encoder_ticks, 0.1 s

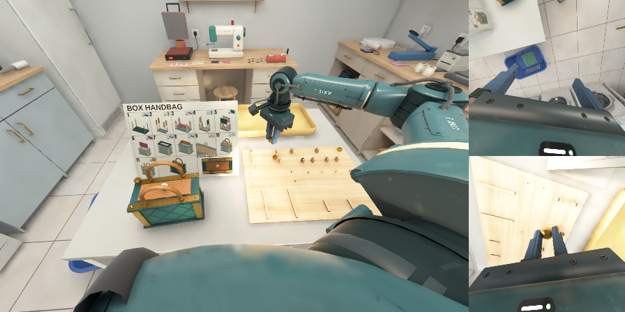R joints 79 70 -83 97 -94 87 -64, 450 -391 175, 0 0 -100, 100 3 0, 21. L joints 132 54 -113 78 -69 106 -120, 475 377 426, 0 0 -100, -61 79 0, 110. Torso joints 465. Base. Head -29 46. Camera 100 -39 574, 61 -34 -72, -49 -87 0
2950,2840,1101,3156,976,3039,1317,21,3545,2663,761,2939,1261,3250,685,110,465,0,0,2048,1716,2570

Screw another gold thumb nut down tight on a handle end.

3018,2779,1100,3217,1009,3103,1255,0,3545,2663,761,2939,1261,3250,684,110,465,0,0,2048,1717,2570
